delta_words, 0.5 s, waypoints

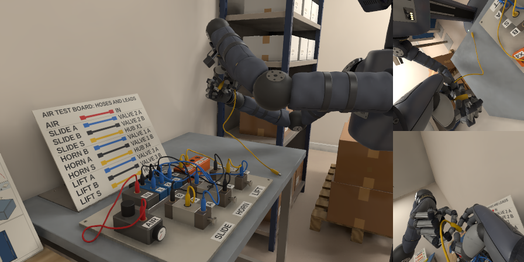R 82 116 1036, 0 -4 -100, -87 -49 2, 7, tips 18 30 107, 18 60 108, 6 45 62, -10 43 56, -22 42 51. L 92 104 1057, -30 59 75, -88 -48 2, 0, tips 17 -35 106, 20 -56 109, 6 -44 66, -10 -41 58, -21 -40 53. Base. Camera 1251, 0 25 97, 100 0 0

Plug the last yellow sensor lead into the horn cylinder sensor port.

R down 1 away 7 tipaway 0 open 7t500496499i499508500m500499511r500498508l500498506 L right 0 tipaway 0 close 1t503486493i502516490m500499497r499499498l500499499 B500500500
